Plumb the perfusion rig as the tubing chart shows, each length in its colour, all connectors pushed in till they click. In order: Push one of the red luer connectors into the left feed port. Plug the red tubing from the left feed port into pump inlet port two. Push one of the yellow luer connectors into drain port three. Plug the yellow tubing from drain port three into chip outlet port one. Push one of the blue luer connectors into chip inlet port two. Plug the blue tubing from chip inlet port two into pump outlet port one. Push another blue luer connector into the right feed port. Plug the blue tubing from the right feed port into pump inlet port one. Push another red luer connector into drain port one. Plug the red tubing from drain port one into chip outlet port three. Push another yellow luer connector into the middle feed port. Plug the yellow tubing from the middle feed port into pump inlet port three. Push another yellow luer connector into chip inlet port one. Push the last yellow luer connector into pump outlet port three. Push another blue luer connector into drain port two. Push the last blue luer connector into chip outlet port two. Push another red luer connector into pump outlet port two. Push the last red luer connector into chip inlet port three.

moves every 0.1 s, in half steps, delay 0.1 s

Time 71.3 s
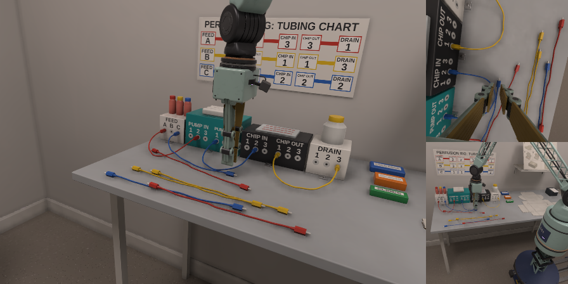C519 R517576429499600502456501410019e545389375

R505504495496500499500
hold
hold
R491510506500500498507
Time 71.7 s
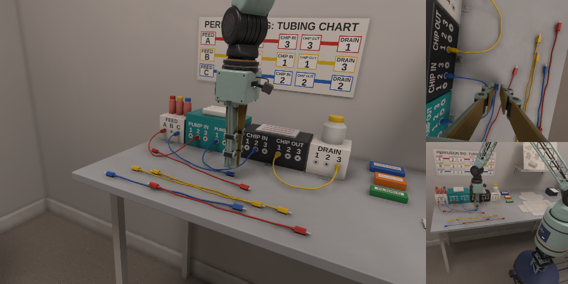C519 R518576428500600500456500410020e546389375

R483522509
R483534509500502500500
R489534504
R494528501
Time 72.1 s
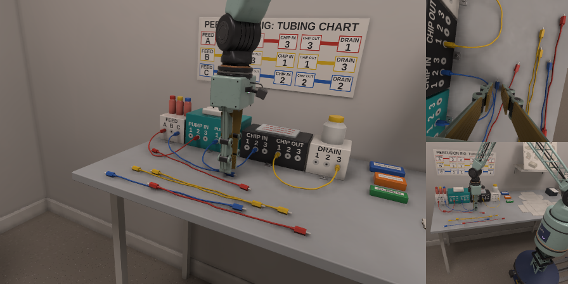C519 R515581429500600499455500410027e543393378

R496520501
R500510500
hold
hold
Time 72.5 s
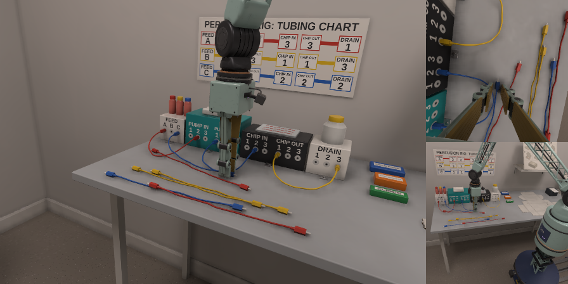C519 R515584429500600500455500411026e542396379

hold
R498508500498500500474
hold
hold
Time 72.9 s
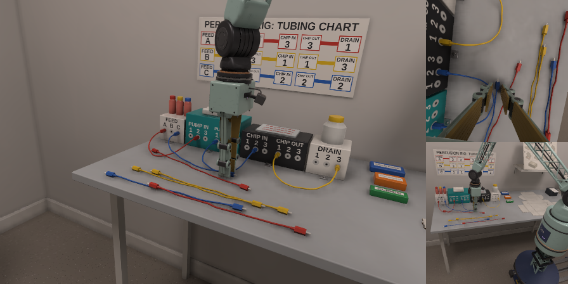C519 R515584429500600500455500411026e542396379

hold
hold
hold
hold
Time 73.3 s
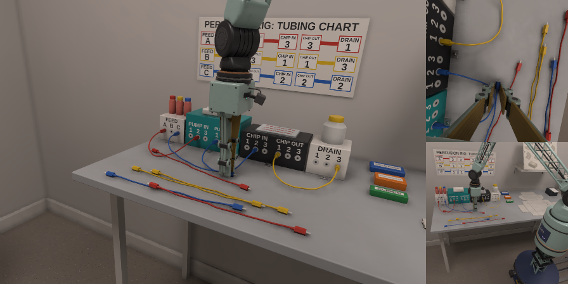C519 R515584430500600500455500411014e541396379

hold
R499508496
hold
hold
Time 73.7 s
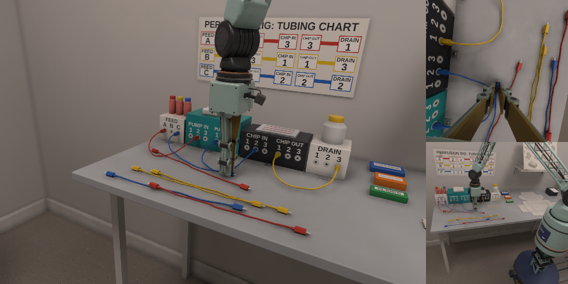C519 R515584430500600500455500411012e542396380

hold
R494490503498498500500
R486470513498492500500
R471454533500474500500
R458450552500454500500
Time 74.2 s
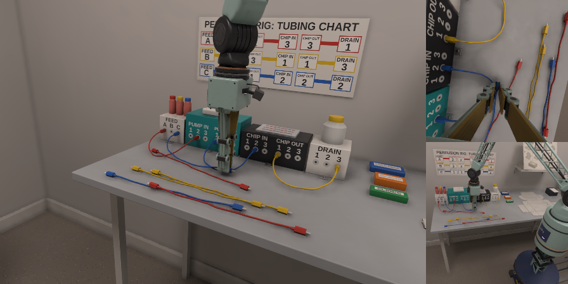C519 R513581431500600500457500410012e542395379

R448464566500434500500
R444482573500422500500
R440492575502416502500
R438492576502414502500
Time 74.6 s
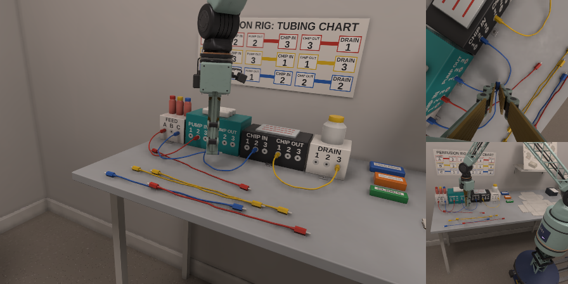C519 R502573445501600499507498400012e539397379

R438490576503414504500
R438492576503414504500
R440492575503418504500
R442492573505424503500
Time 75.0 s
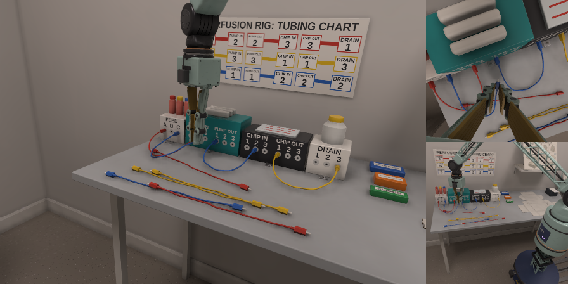C519 R489571460501600498564498423012e534407385

R449498570505438503500
R462510563505458503500
R478522550503478504500
R494530534502492502500
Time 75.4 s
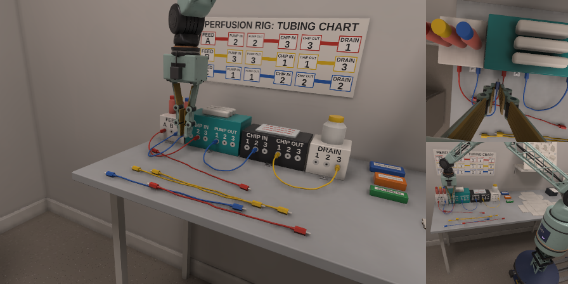C519 R480571474501600499588499453012e529419390

R501524520
R503514508
hold
hold
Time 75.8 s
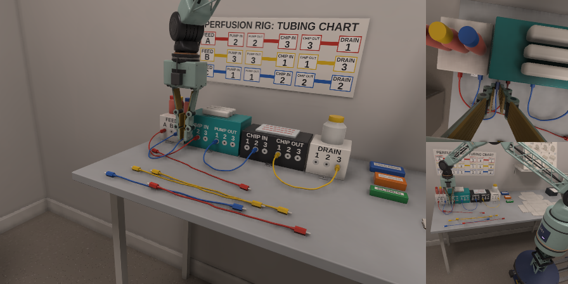C519 R480576477500600499589500455012e529425393

hold
R500500500500500500500
hold
R503500506
R506500511
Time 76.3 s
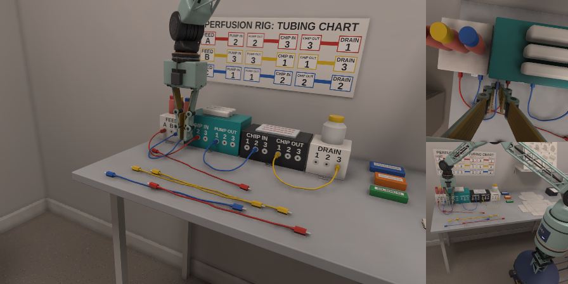C519 R480575477500600500589500455012e529424393

R508502513
R506500511
R506500511
R506500511502500500500
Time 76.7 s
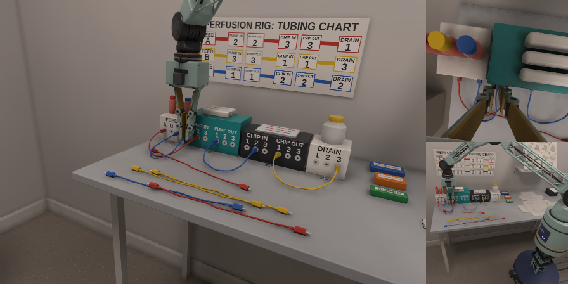C519 R481575480500600500589500455012e530426394

R506502511504500499500
R506500511
R506500511504500497500
hold
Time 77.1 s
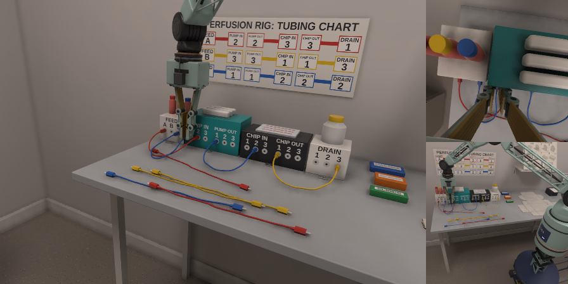C519 R481575481500600500589500455012e530426395

hold
R509500515
R512500520504500499500
R512500524
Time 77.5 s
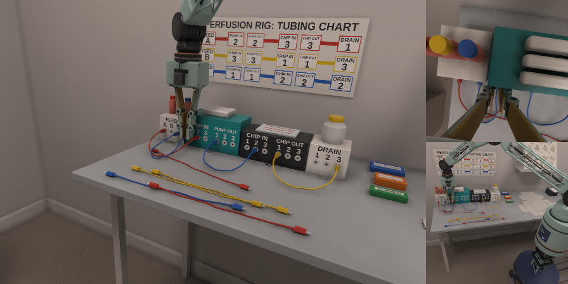C519 R481575481500600500589500455012e530426395

R513500526508500497500
R513500526
R512500524508500499500
R509500517504500501500
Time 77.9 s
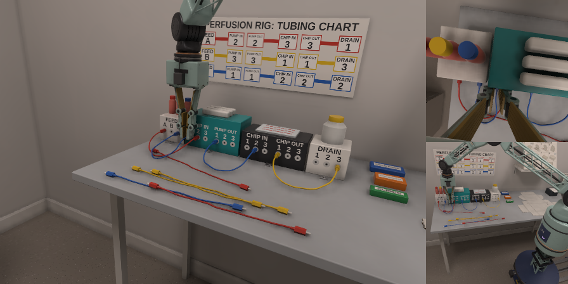C519 R482576482501600500589499455012e530427395

R503498508502500502500
R502498502500500500500
R502498498
hold
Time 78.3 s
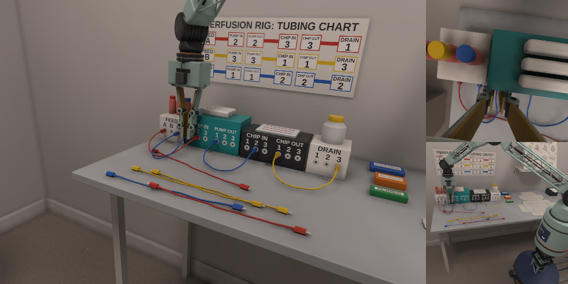C519 R482575482499600499589501455012e531427396

hold
R502498500500500498510
R502498498498500500507
hold
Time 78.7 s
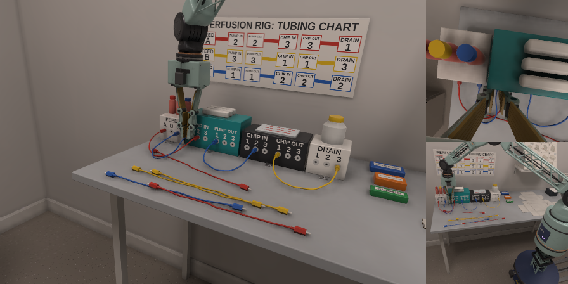C519 R482575482500600500589500455016e530426396

R502500500
R500498500
R498484490
R498470476500502498500
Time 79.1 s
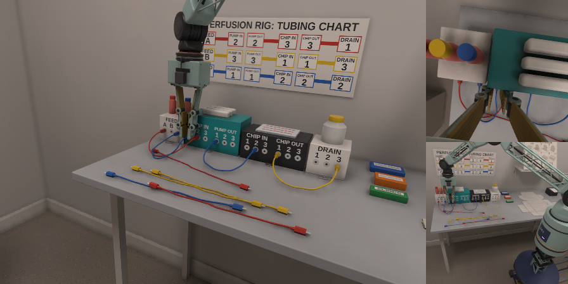C519 R482575481499600499589500455019e531426395

R516470449502514498500
R540482424500530500500
R558496403500554500500
R566502397498576500500
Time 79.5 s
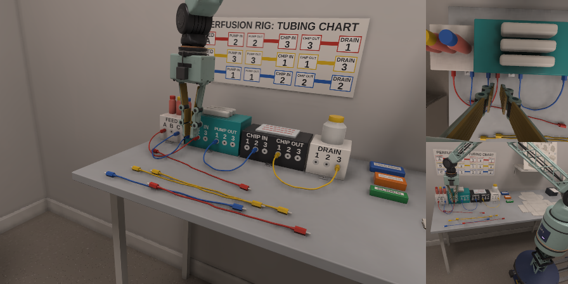C519 R487570470499600501582501442019e532415390

R565508395498586498500
R564510400496586499500
R560512402496584499500
R563514404494586499500
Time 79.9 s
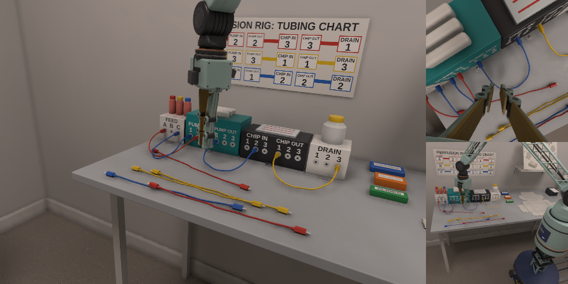C519 R500572449499600502535502406019e538399381

R563512404496586499500
R563514404495586497500
R561514406493578497500
R556512413494568499500
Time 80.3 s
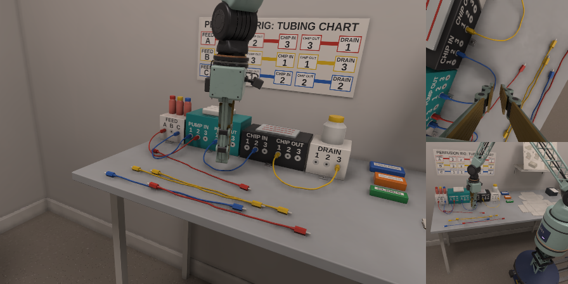C519 R511574431499600502482502402019e543390374

R552510422496552499500
R545510429495534497500
R535508445495516497500
R526508461496506499500
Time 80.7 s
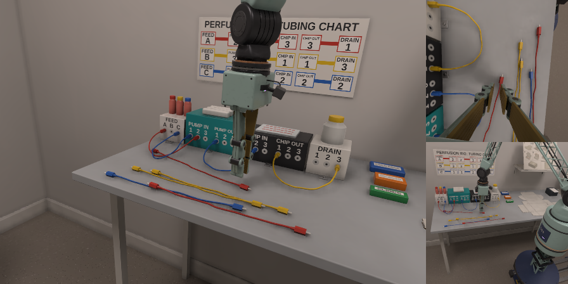C519 R522576415499600502446501416019e546384370

R514504477498502498500
R506502489
hold
hold
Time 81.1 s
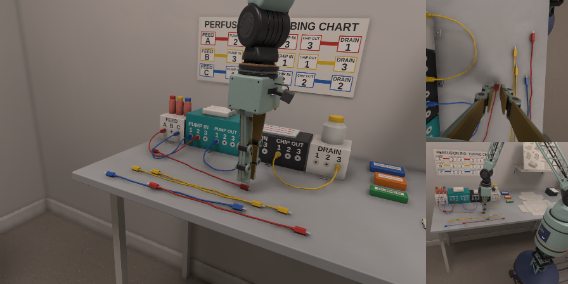C519 R526577409500600501443500418019e547383370

hold
R493508507498502500507
R486518513500506500500
R484528513500506500500
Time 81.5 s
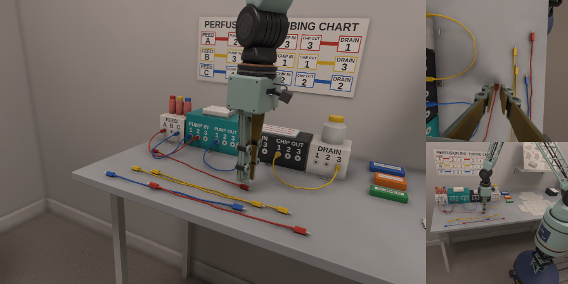C519 R525578409500600500443500418019e547384370

R489530506500504500500
R496526503
R498520502
R500510500
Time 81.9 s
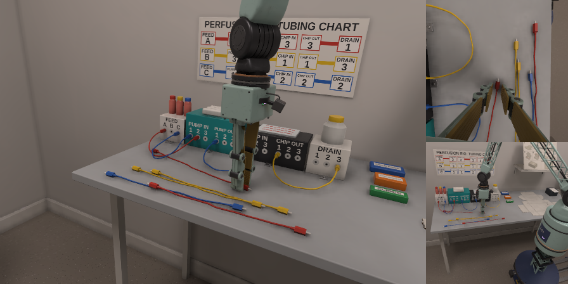C519 R523584411500600500440500420026e544389374

hold
R500504500500502500500
hold
hold
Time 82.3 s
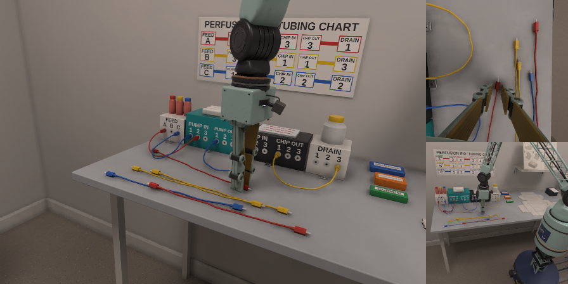C519 R523584411500600500440500420026e543389374

R500504500500500500490
R500504500500500500490
R500504500500500500490
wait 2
R500502500500500500490
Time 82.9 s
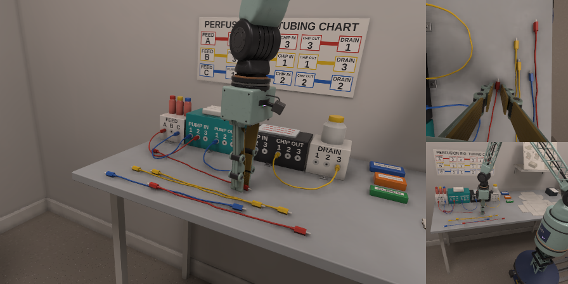C519 R523585411500600500440500420018e543390374

R500502500500500500484
hold
hold
hold
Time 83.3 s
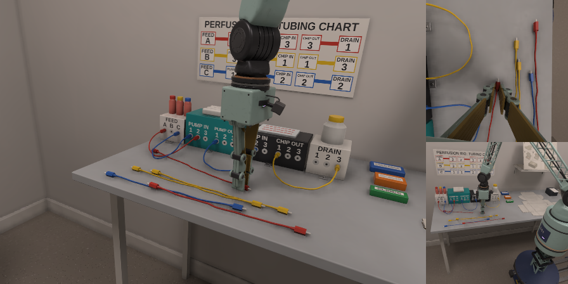C519 R523585411500600500440500420012e543390374

R502498500
R513482502
R524464498500496500500
R532450464500480500500
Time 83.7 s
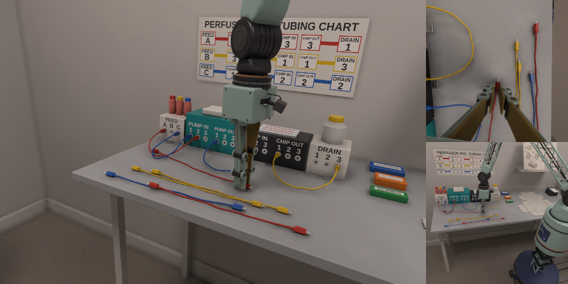C519 R524582411500600500440500420011e544389374

R534448425500462500500
R533450395500438498500
R536456390498420498500
R544472438495418497500
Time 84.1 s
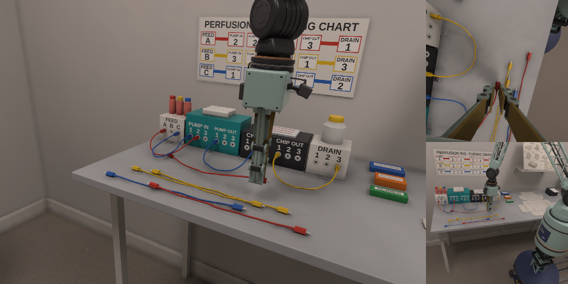C519 R531572395499600502469502405011e550377364

R558486494495424497500
R565496537493430497500
R568500555495432497500
R568500565500434498500
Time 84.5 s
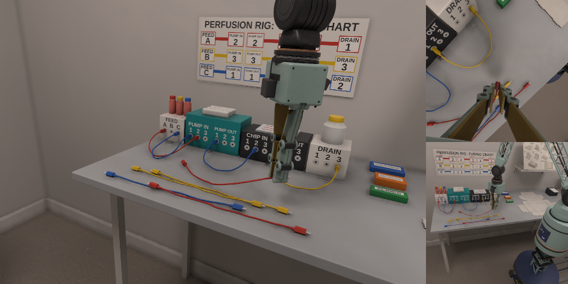C519 R543569394499600499523500403011e557372361

R571502569502434498500
R573502571504432497500
R573502573504432497500
R576502576504436497500
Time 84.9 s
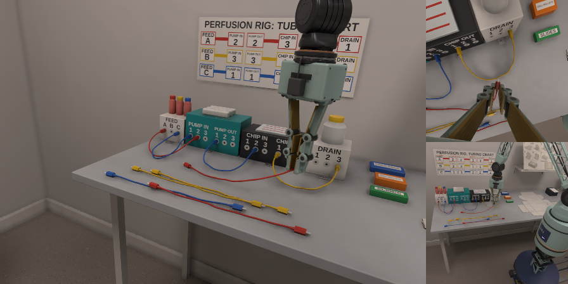C519 R557569409499600499565500424011e569374369

R581502579504442497500
R573514573504458497500
R557526561504474497500
R536534543
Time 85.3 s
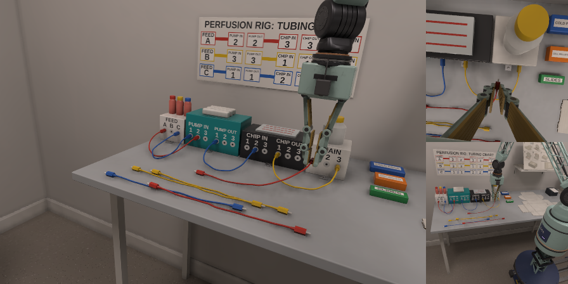C519 R572571424498600498588501452011e581378376

R519532527
R508522513
R501510504
hold
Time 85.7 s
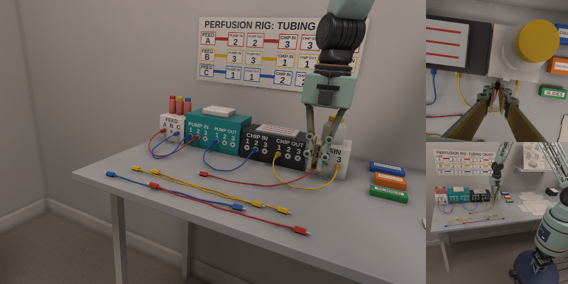C519 R576576429500600499589500454011e584383382

hold
R503502508
R506500513
R507500515
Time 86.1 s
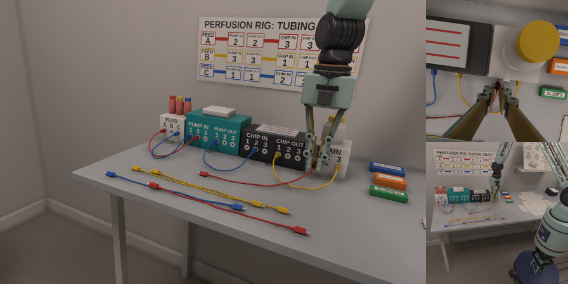C519 R576576429500600500589500454011e584383382

R506500511
R506502511502498500500
R506502511
R506502513502500498500
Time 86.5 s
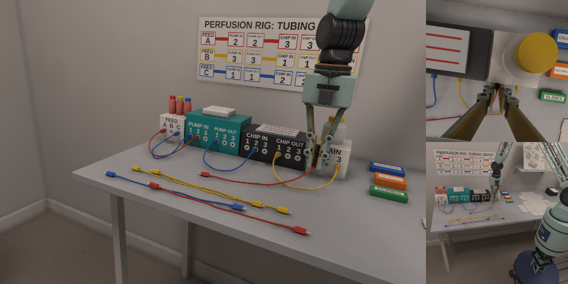C519 R577576431500600500589500455011e585384383

R506502513504500497500
R506502513
hold
hold
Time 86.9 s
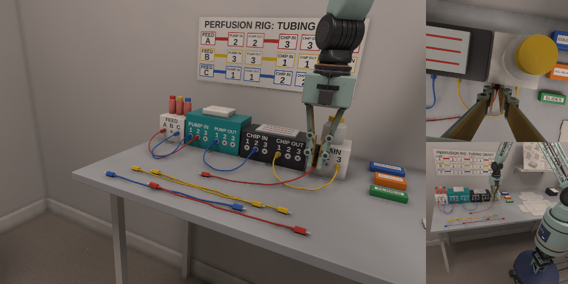C519 R578576432500600501590500456011e585384383

R507502517504502497500
R510502523
R513502528506502497500
R513502530
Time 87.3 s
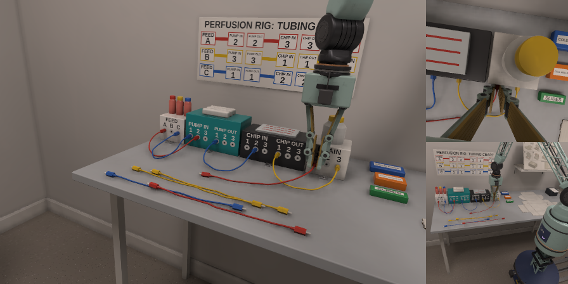C519 R578576432501600500589500455011e585385384

R513502530
R510502523
R507500515506500499500
R501500508502500500500
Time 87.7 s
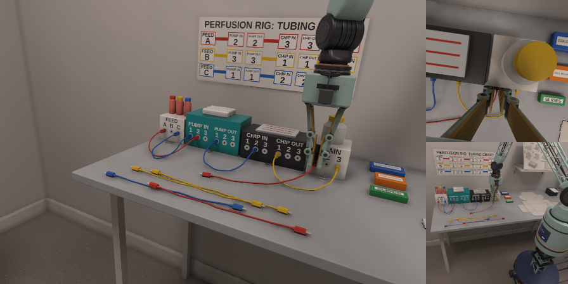C519 R578576433500600500589500455011e585385384

R500500502500500500500
R500500498
hold
R500500498
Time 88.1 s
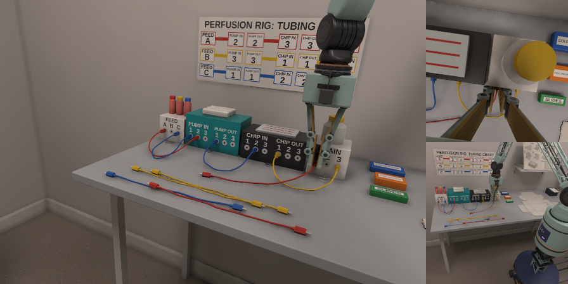C519 R578576433500600500589500455011e585385384

hold
hold
R499500496498500500510
R499500496498500500508
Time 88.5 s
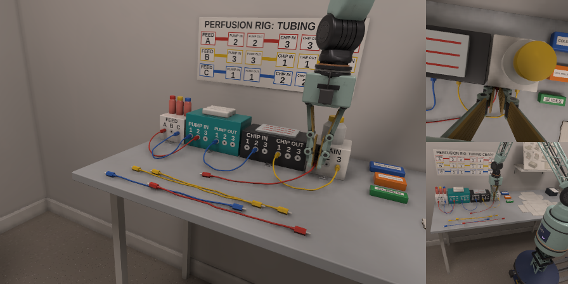C519 R578576433500600500589500455011e585385384

hold
hold
R497490496
R492472489
